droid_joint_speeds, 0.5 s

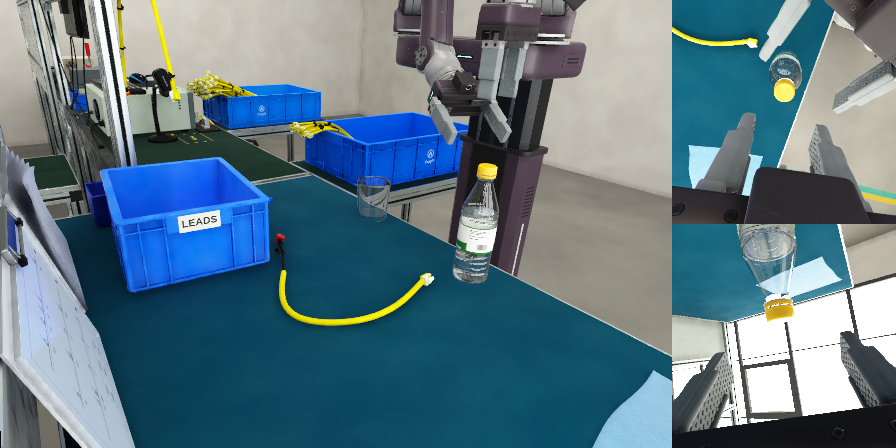R joints -52 36 56 63 154 38 -168, 369 310 261, 30 82 -49, -94 34 0, 94. L joints 26 27 4 116 0 32 -110, 386 351 339, 1 0 -100, -100 -10 -1, 50. Torso joints 871. Camera 1021 817 425, -53 -75 -40, -83 56 3

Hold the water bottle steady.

[-0.02, 0.52, -0.59, 0.22, 0.10, 0.13, -0.11, 0.00, 0.00, 0.07, 0.10, -0.04, 0.00, -0.12, -0.17, 0.47, 0.005]
